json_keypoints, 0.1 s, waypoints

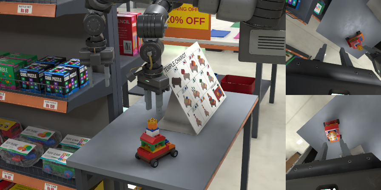R 418 106 198, 0 0 -100, 88 -47 0, 40. L 599 141 288, 0 0 -100, -96 -29 0, 43. Base. Camera -15 1354 788, 33 -87 -38, -94 -34 -4
{"right": {"points": [417.4, 105.8, 318.3, 391.4, 119.7, 198.2, 444.0, 91.9, 198.4]}, "left": {"points": [599.4, 141.4, 407.6, 569.2, 132.1, 287.6, 629.6, 150.1, 287.6]}, "base": [0.0, 0.0, 0.000]}

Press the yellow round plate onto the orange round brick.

{"right": {"points": [403.9, 59.3, 338.1, 377.6, 73.2, 218.1, 430.3, 45.3, 218.1]}, "left": {"points": [599.6, 139.3, 407.9, 569.1, 130.7, 288.0, 629.5, 148.5, 287.9]}, "base": [0.3, 0.0, -0.001]}
